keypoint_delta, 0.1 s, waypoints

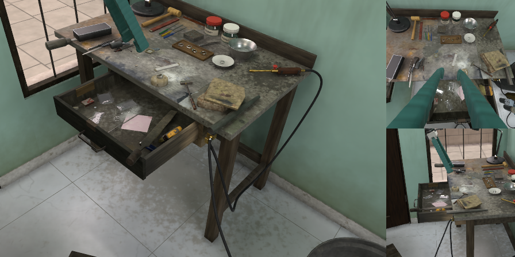R -160 568 1108, 30 92 26, 66 0 -75, 61. Camera 1486, 5 65 76, 100 -8 0

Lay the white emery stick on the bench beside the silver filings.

R485482488500498505505498510
